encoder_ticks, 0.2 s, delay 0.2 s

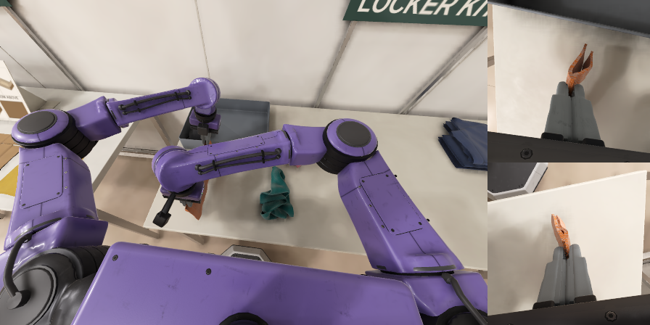R joints 95 -11 88 98 -61 -91 135, 272 199 996, 0 17 -99, -1 99 17, 4. L joints 98 43 81 98 -53 -115 -87, 519 204 995, 0 18 -98, 1 -98 -18, 4. Torso joints 784. Base. Head 7 57. Camera 119 9 1486, 54 7 -84, 12 -99 0
3131,1926,3044,3160,1350,1010,3585,4,3159,2534,2967,3159,1449,742,1059,4,784,0,0,2048,2127,2699

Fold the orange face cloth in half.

3130,1927,3044,3162,1347,1012,3584,0,3160,2533,2966,3159,1449,741,1061,0,784,0,0,2048,2126,2699
